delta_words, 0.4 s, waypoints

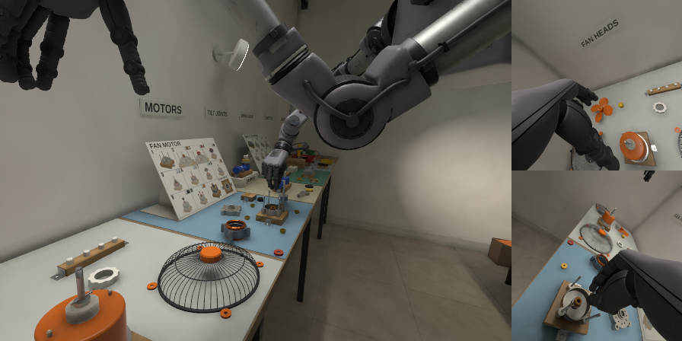R 87 234 879, -2 100 -4, -53 -4 -85, 4, tips 15 37 124, 21 56 125, 5 56 126, -11 40 66, -27 38 59. L -196 -34 297, 0 100 0, 100 0 5, 96, tips 15 12 123, 26 -105 124, 5 -106 125, -16 -106 122, -40 -102 103. Base. Camera 360, 1 20 98, 100 -5 0

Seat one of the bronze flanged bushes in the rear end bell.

R left 2 down 67 tipaway 0 close 1t500501500i500500500r500500500l500500500 L right 1 down 1 B500500500
